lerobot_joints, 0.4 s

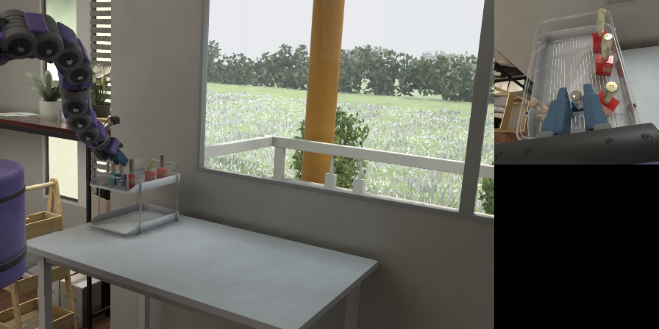R joints 12 15 32 26 9 -12 126, 594 -378 250, 62 -48 -62, -61 -79 0, 22. Torso joints 184. Base. Camera -1369 -446 617, 96 -19 -18, -18 -98 5
{"j1.pos": 11.7, "j2.pos": 15.3, "j3.pos": 31.9, "j4.pos": 26.1, "j5.pos": 8.7, "j6.pos": -11.6, "j7.pos": 126.0, "grip.pos": 23, "t1.pos": 183.7, "forward.pos": 0.0, "left.pos": 0.0, "turn_left.pos": 0.0}

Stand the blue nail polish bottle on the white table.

{"j1.pos": 13.7, "j2.pos": 15.9, "j3.pos": 28.4, "j4.pos": 26.2, "j5.pos": 8.4, "j6.pos": -11.4, "j7.pos": 132.2, "grip.pos": 23, "t1.pos": 180.3, "forward.pos": 0.0, "left.pos": 0.0, "turn_left.pos": 0.0}
